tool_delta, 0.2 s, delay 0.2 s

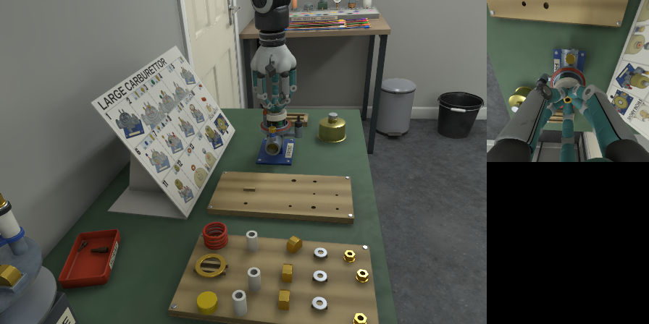R 53 356 861, 1 100 0, -48 0 88, 9, tips 0 -12 146, 12 -4 146, 8 9 146, -7 10 147, -12 -4 146. Base. Camera 492, -4 51 86, 100 7 0

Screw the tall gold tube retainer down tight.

R500500499500500506491t500513492i482504488m485486487r512482486l518507488 B500500500
